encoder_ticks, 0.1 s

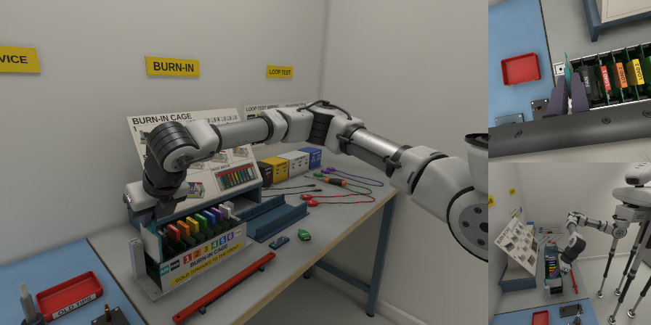R joints 21 103 -89 106 -112 86 88, 773 262 1026, 57 -1 -82, -2 -100 0, 7. Torso joints 655. Base. Camera 272 482 1311, 67 -68 -29, -71 -70 1
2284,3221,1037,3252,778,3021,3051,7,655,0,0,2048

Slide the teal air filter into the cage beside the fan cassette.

2281,3195,1002,3260,742,3002,3072,0,655,0,0,2048
